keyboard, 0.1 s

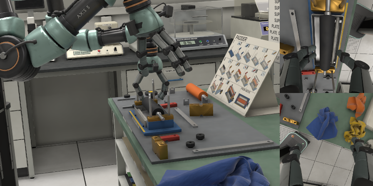R 42 196 1060, 31 95 2, 57 -17 -80, 126, tips 0 -75 146, 12 74 147, -12 74 147. L 21 398 1638, 0 100 0, -98 0 -20, 53, tips 0 36 145, 12 -35 146, -12 -35 146. Base. Camera 1332, -1 23 97, 100 5 0

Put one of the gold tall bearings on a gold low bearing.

L> d4 r2 q2 x1 thumb 0 -2 0 index 0 3 0 middle 0 3 0
